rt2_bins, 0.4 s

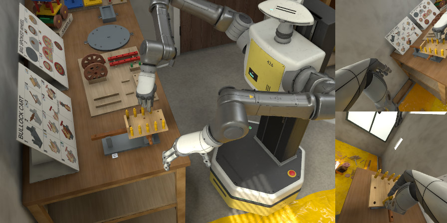R 636 -75 133, 3 3 -100, 69 73 4, 3, tips 16 36 134, 18 62 136, 7 48 68, -11 46 60. L 688 321 293, 0 0 -100, -86 52 0, 104, tips 9 10 133, 25 -112 135, 7 -113 135, -11 -113 131. Base. Camera 996 826 1174, -29 -60 -74, -88 47 -3

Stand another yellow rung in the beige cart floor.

0 128 128 128 128 128 128 224 127 122 128 127 135 127 128 128 129 128 127 132 128 128 128 128 128 128 0 128 128 128 128 128 128 128 128 128 128 128 128 128 128 128
